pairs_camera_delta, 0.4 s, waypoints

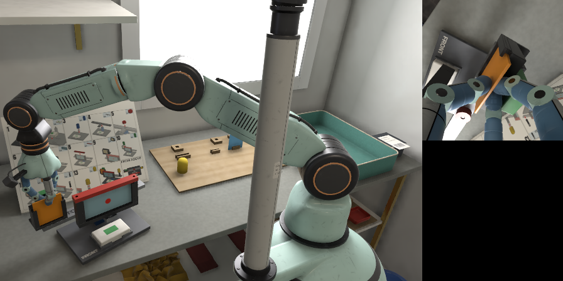R -421 148 900, -7 86 51, -68 -41 60, 0, tips 0 -9 147, 6 4 146, -5 4 146. Base. Camera 772, 8 -87 -48

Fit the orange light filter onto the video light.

position x=+0 y=+1 z=+0 grip=+7 thumb thumb_x=+0 thumb_y=-5 thumb_z=+0 index index_x=+4 index_y=+2 index_z=+0 middle middle_x=-4 middle_y=+2 middle_z=+0
